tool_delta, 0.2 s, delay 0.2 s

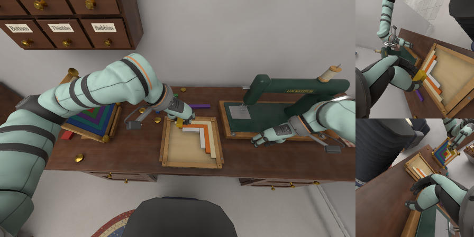R 315 437 182, 0 100 0, -100 0 5, 26, tips 13 20 104, 20 59 105, 6 59 105. L 2 317 218, -3 95 31, -99 -8 12, 15, tips 12 -26 104, 20 -53 105, 5 -54 105. Base. Head 3 41. Camera 512, -1 82 58, 100 2 0

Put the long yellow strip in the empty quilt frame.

R500500500500500500499t500500500i500499500m500499500 L516445598498501494485t502486496i498509497m500505498 B500500500
